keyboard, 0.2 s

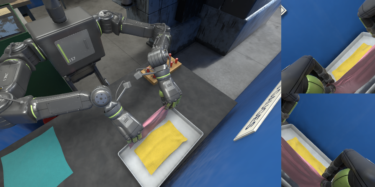R -24 551 170, 11 99 -11, 77 -15 -62, 0, tips 15 32 124, 20 47 124, 4 46 125, -12 47 122, -27 49 109. L 112 542 291, 7 99 -14, -48 15 86, 0, tips 16 -35 123, 20 -49 125, 4 -45 125, -13 -47 121, -27 -49 110. Base. Camera 705, -1 83 56, 100 1 0

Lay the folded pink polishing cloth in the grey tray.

R> d2 f8 s2 L> d2 f6 s2
